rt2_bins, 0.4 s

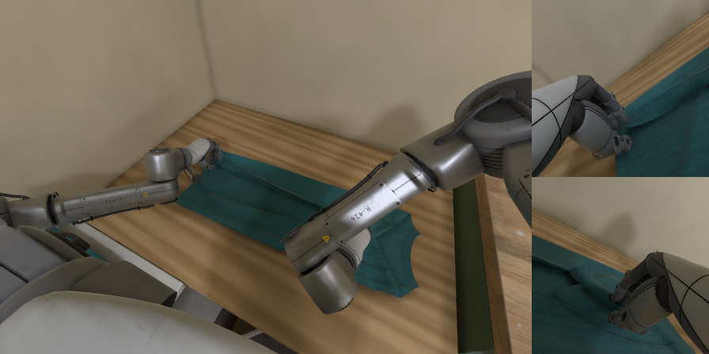R 461 -25 37, 41 -1 -91, 87 -30 39, 15, tips 16 35 135, 25 66 135, 7 66 135, -11 66 132. L 558 443 24, 38 0 -93, -93 0 -38, 18, tips 16 -34 134, 25 -68 135, 6 -68 135, -11 -69 131. Base. Head 26 49. Camera 124 37 595, 59 28 -75, 43 -90 0

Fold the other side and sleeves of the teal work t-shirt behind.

0 120 132 128 129 143 128 199 128 127 128 128 129 128 128 129 128 128 129 128 120 128 128 129 140 128 195 128 129 128 128 128 128 128 128 128 128 128 128 128 128 128 128 128
